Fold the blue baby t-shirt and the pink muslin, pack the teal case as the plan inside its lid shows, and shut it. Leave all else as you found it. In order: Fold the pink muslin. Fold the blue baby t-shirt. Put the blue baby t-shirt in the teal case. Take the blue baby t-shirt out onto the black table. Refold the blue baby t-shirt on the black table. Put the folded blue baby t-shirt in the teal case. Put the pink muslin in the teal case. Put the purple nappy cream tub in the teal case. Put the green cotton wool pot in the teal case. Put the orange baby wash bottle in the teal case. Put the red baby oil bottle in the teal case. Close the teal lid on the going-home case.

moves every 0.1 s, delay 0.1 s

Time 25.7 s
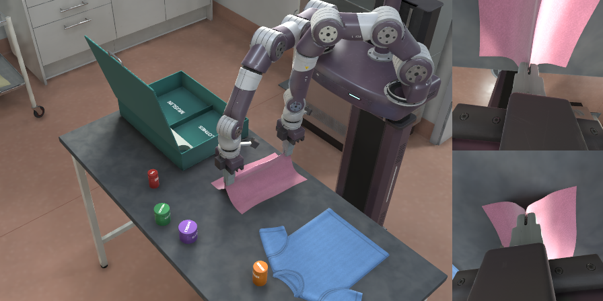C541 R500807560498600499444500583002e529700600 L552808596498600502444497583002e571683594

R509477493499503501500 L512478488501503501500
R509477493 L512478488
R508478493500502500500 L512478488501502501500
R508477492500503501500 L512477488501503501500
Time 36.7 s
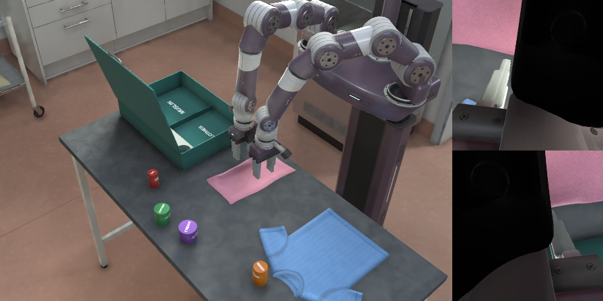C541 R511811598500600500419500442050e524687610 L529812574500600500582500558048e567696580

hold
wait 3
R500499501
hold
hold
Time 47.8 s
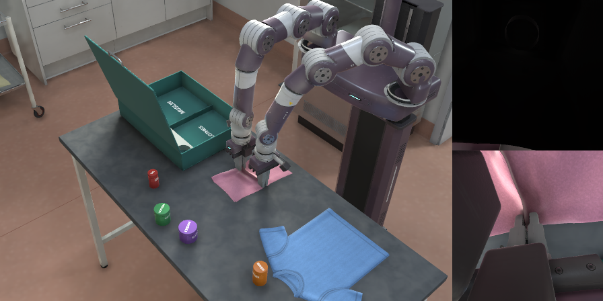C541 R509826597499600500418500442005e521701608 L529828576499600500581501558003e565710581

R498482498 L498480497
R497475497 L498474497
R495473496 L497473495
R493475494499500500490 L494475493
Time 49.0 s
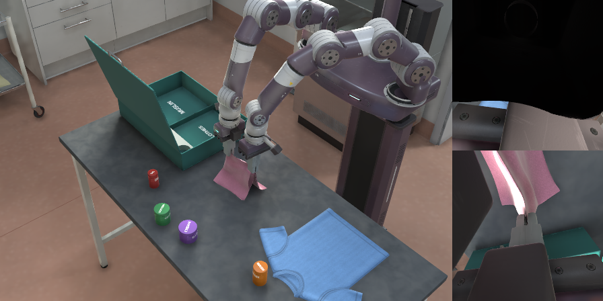C541 R497799587498600498418497442003e524681613 L518800567497600498582503558003e567692577

R487478490499500501500 L488478490
R488478490499500501500 L489479490
R491482492 L492482492499500501500
R494488494 L495488494
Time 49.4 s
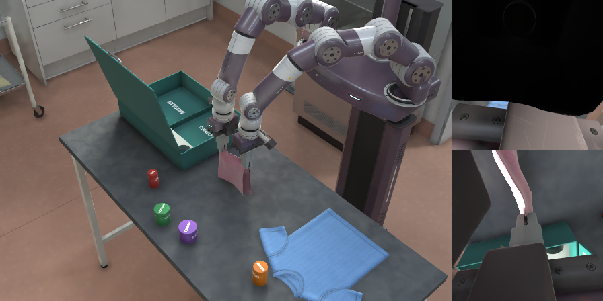C541 R492790583496600497418495442003e525678615 L512792562496600497581504558003e567689576

R498493497 L498493497
R500497499
hold
hold
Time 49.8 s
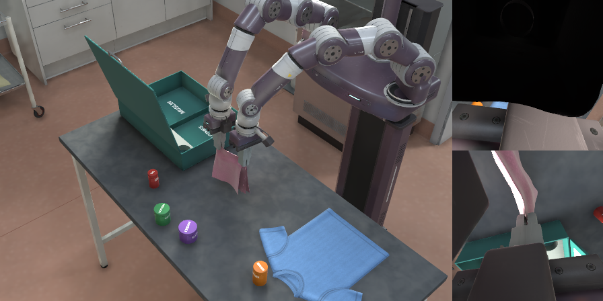C541 R491788582496600497418495442003e525677615 L511789561496600497581506558003e568688575

hold
hold
hold
hold
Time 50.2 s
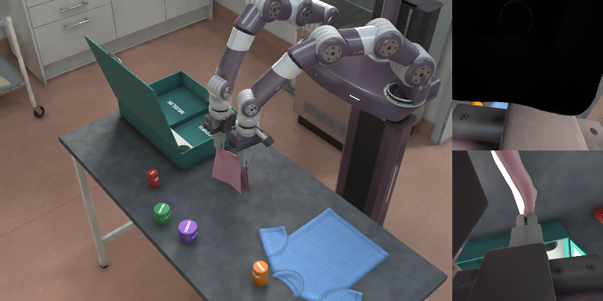C541 R491788582496600497418495442003e525677615 L511789561496600497582505558003e568688575

hold
hold
hold
hold
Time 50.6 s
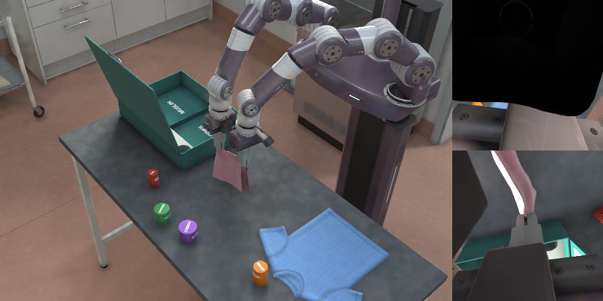C541 R491788582496600497418495442003e525677615 L511789561496600497582505558003e568688575

hold
hold
hold
hold
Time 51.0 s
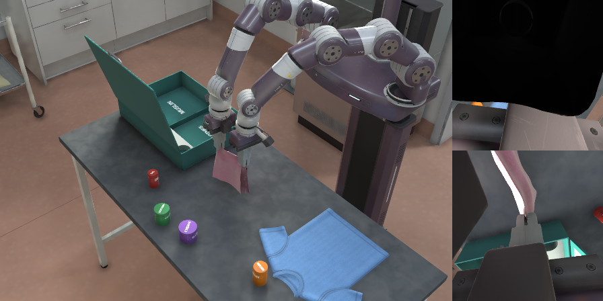C541 R491788582496600497418495442003e525677615 L511789561496600497582505558003e568688575

hold
L501499500
hold
hold
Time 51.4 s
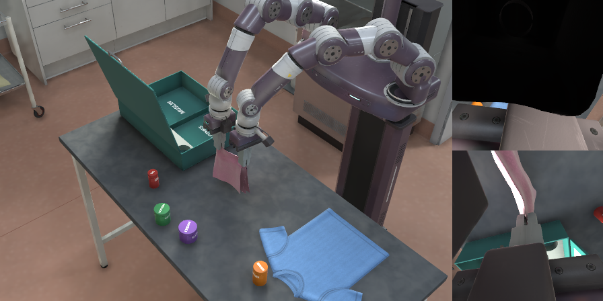C541 R491788582496600497418495442003e525677615 L511789561496600497582505558003e567688575

hold
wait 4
R502504502 L502504501
R504509503 L504509503
R507513505500500501500 L507514505
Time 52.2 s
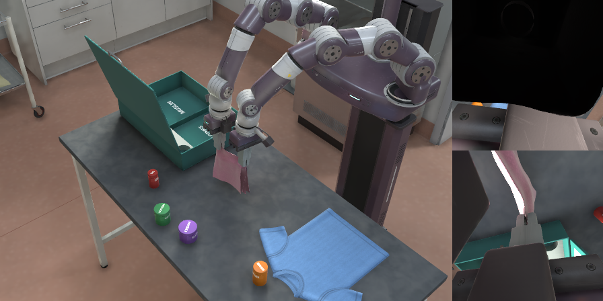C541 R491790582496600497418495442003e525678614 L511791561496600497582505558003e567689576

R510514507 L510515507
R513513510499500502500 L513513509499500501500
R515511511 L515510511498500502500
R516510512498500502500 L516510512498500502500
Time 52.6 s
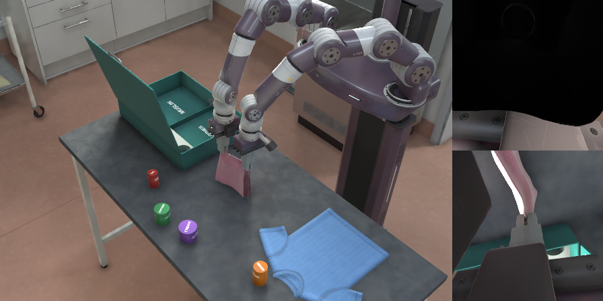C541 R495796585494600496419493442003e525679614 L515797564495600496581506558003e568690578

R516510513 L516510513499500502500
R516510513499500502500 L515510512499500502500
R515511511499500502500 L515512511
R514513511 L514513511499500501500
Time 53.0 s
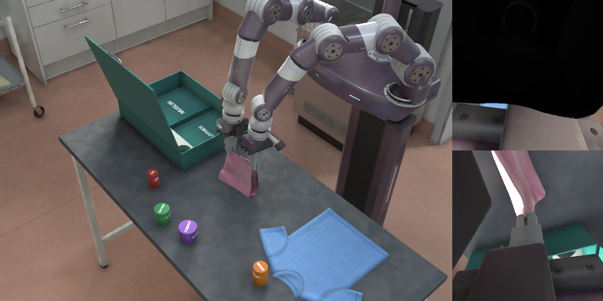C541 R501801591492599494419490443003e525679613 L521801570492599494581510557003e569689581

R513514510499500501500 L514514510498500502500
R512514510499500502500 L513515509
R512514509499500502500 L512515509499500501500
R512515509499500502500 L512515509499500501500
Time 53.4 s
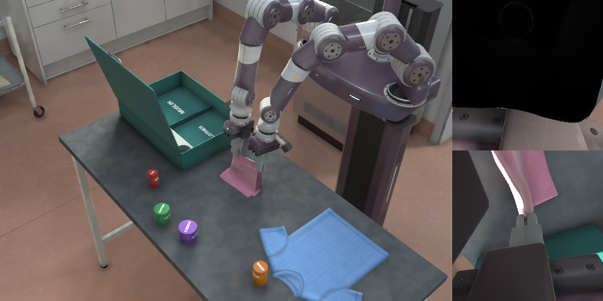C541 R506807595491599492419488443003e526684613 L527808574490599492581513557003e570692583

R514516510499500502500 L513515509499500502500
R515516512499500502500 L513515510499500502500
R515516512 L512516509498500502500
R514516512 L511516508497500503500
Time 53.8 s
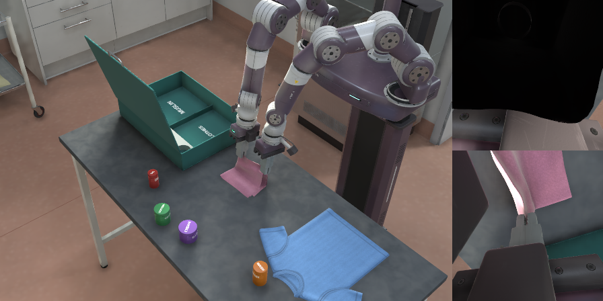C541 R510814598488599490419484443003e533692620 L531815578488599490581515557003e571696587

R513517510 L511516508497500505500
R512517510 L511516509496499505500
R512515509 L511515509496499505500
R510512508 L510512507496500504500
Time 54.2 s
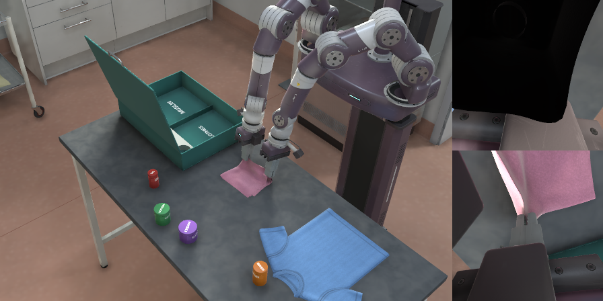C541 R515821602488599490419485443003e538699624 L536822582483597485579523556003e578704591

R508508506 L507508505498500504500
R505505503 L504505502499500502500
R502501501
L502500500
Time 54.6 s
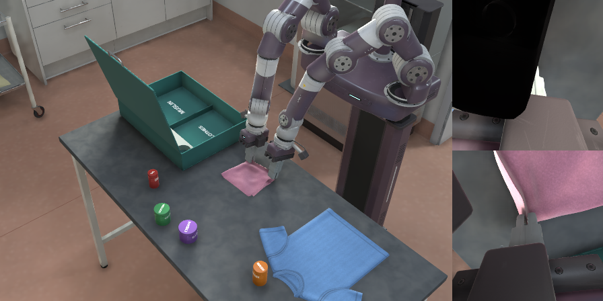C541 R518824604488599490419485443003e539701625 L538825583479596483579527556003e582708593

hold
hold
hold
R503498502500500501517 L503498502500500500517
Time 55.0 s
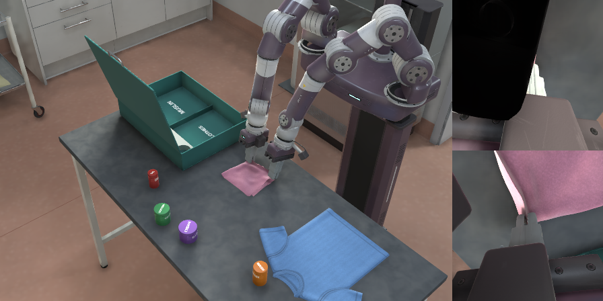C541 R518824604488599490419485443003e539701625 L538825583479596483579527556003e582708593

R506497504500500501529 L506497504500500500529
R508493506 L508493506
R510489507500500500508 L509488507500500501508
R509482506 L509481506
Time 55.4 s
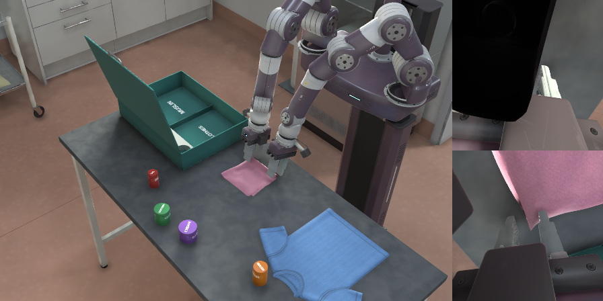C541 R520822606487599490419484443040e543699628 L541823586479596483578528556040e585705594

R507475505500500500505 L507475505500500500505
R503467502 L504468502
R501464499 L501464500
R500476499 L500475499
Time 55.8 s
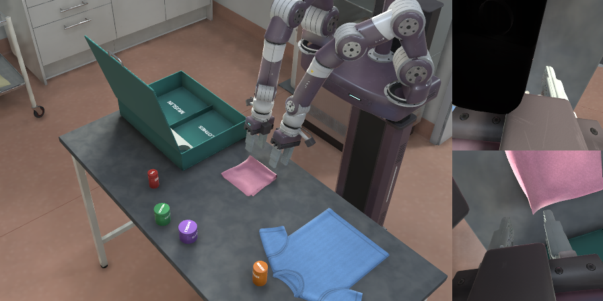C541 R522809607487599490419483443045e545687630 L542810587478596483578528555045e588693595

R501491500 L500490499
hold
hold
R501499500
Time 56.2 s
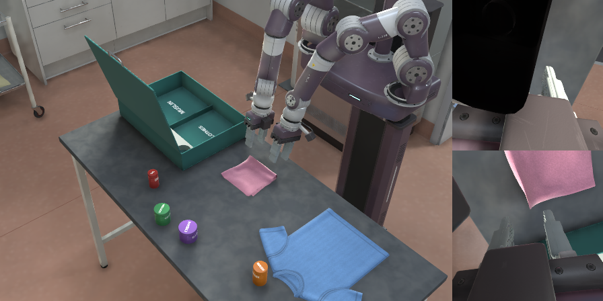C541 R522807607487599490419484443045e544684629 L542808586479596483578528556045e588691594

hold
R501496500 L502497500
R501490500e498490498 L501491500e497490500
R501484500e498484498 L501484500e497483500
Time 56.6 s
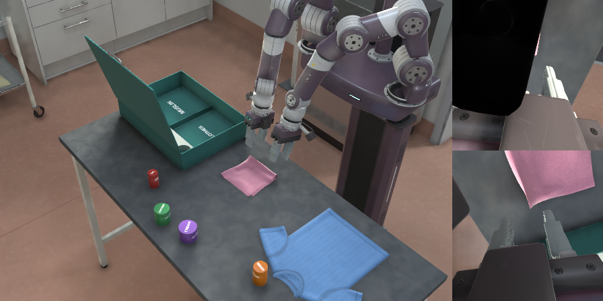C541 R522805607487599490419484443045e544682629 L542806586479596483579527555045e588689594

R501482500e499483499 L500481500e498482500
R501487501e500487500 L501486500e500487500
R501493501e500494501
Re500499500
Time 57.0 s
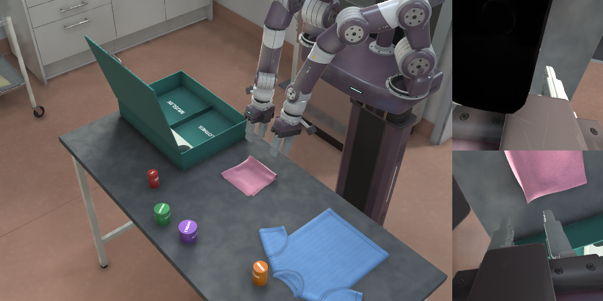C541 R522800608488599490419484443045e544677629 L542801586479596483578527556045e588684594

hold
hold
hold
B500501500
B501507502
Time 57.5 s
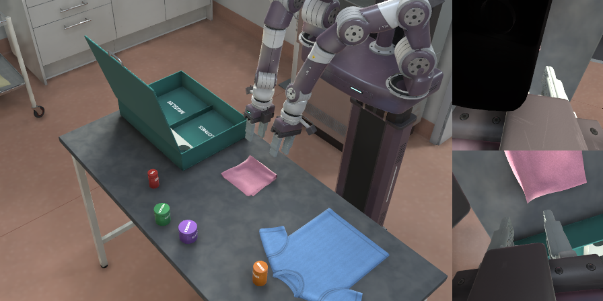C541 R522800607487599490419484443045e544677629 L542801586479596483578527556045e588684594

B503516505
B506526508
B508536511
B509545514
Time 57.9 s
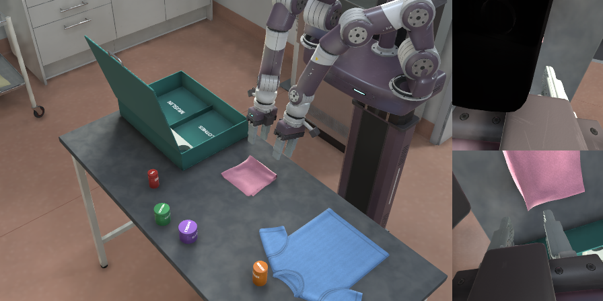C541 R526800599488599490420484442045e549677618 L546801579479596482578528557045e594684584

B510552516
B511558518
B512563519
B513567520
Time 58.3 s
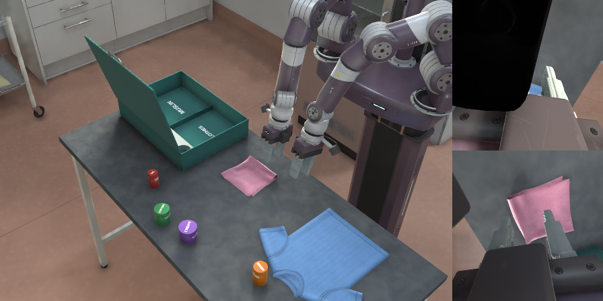C541 R539800574488599489423484438045e562677593 L561801554480596481575527561045e608684562

R502499499 L502499500 B513568521
B513569521
B513568521
B513564520
